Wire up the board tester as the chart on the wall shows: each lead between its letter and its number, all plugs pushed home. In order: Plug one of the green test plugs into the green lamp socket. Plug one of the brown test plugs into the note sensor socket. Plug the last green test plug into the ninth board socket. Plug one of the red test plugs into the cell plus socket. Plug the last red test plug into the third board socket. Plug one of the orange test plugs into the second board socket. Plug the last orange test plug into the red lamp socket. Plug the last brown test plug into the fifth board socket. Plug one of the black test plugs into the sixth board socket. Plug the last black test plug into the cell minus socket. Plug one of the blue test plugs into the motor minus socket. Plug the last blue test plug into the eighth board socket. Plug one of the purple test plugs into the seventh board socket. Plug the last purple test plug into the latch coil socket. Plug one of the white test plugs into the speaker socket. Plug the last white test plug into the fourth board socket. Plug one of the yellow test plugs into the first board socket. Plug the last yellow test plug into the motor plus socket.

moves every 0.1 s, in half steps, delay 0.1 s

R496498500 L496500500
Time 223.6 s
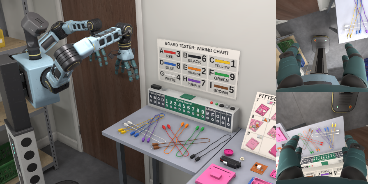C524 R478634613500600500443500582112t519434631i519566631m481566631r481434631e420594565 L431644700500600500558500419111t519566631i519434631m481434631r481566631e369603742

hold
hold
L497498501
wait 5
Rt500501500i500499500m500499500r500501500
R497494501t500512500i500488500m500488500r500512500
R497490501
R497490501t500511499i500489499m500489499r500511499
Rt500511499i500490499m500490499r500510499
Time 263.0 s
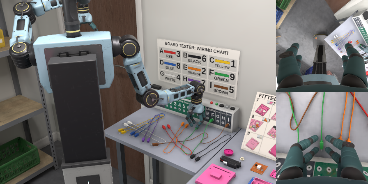C524 R568724638499600499414500551016t519484631i519516631m481516631r481483631e501661601 L422600676500600500599500512111t519566631i519434631m481434631r481566631e355559642

R498526499
R498512499
R498504499
hold
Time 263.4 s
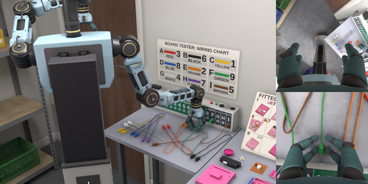C524 R568729638500600499414500551016t519484631i519516631m481516631r481483631e502661602 L422600676500600500599500512111t519566631i519434631m481434631r481566631e355559642

hold
R499498497t500504500i500496500m500496500r500504500
hold
Rt500504500m500496500r500505500
Rt500505500i500496500m500496500r500505500
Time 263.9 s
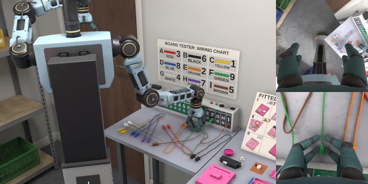C524 R568729638500600499414500552010t519487631i519513631m481513631r481486631e502661602 L422600676500600500599500512111t519566631i519434631m481434631r481566631e355559642

Ri500496500m500498500r500502500
Rt500505500i500496500m500501500r500499500
Rt500505500i500496500
Rt500505501i500496501
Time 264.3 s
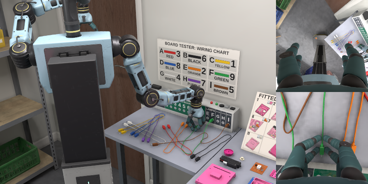C524 R568729638500600499414500552001t519492631i519509631m481513631r481486631e502661602 L422600676500600500599500512111t519566631i519434631m481434631r481566631e355559642

Rt500505500i500496500
Rt500506500i500494500
Ri500493499
Ri500492499
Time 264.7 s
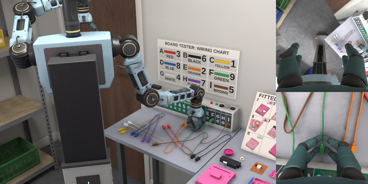C524 R568729637500600499414500551000t519495633i519509633m481514631r481486631e502661602 L422600676500600500599500512111t519566631i519434631m481434631r481566631e355559642

Rt500510495i500488494m500491497r500509497
Rt500521488i500471482m500474487r500526487
Rt500530479i500460468m500462475r500538475
R499500497t500531477i500457463m500461470r500540470
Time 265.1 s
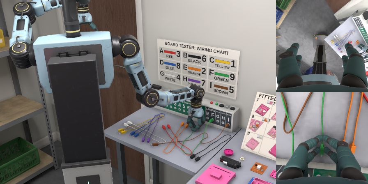C524 R568729638500600499414500551000t519497632i519507632m481511630r481489631e502661602 L422600676500600500599500512111t519566631i519434631m481434631r481566631e355559642

hold
hold
R499492497
R499482497
R499456497
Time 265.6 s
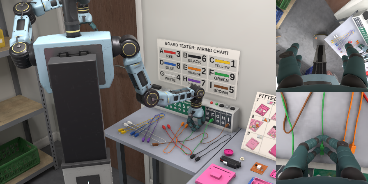C524 R568729637500600499414500552000t519498631i519507632m481510630r481489630e502661601 L422600676500600500599500512111t519566631i519434631m481434631r481566631e355559642

R498432499502502501500e493502502
R500414504502506501500e497500507
R505410510500510500500e504496517
R511428517500516500500
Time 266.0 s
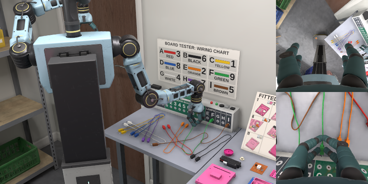C524 R568719638500600500415500552000t519498631i519507632m481510630r481489630e501661601 L422600676500600500599500512111t519566631i519434631m481434631r481566631e355559642

R515452523500520500500
R513488522500520500500
R511512517500518500500
R507534511
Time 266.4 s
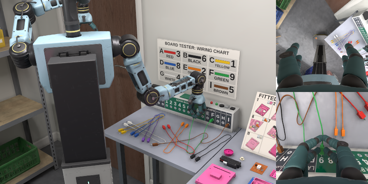C524 R570710641500600500421500561000t519498631i519507632m481510630r481489630e503660605 L422600676500600500599500512111t519566631i519434631m481434631r481566631e355559642

R504542506
R503538503
R502526501
R500512500
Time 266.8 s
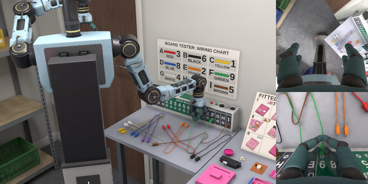C524 R572717643500600500424500565000t519498631i519507632m481510630r481489630e504659607 L422600676500600500599500512111t519566631i519434631m481434631r481566631e355559642

hold
hold
hold
hold
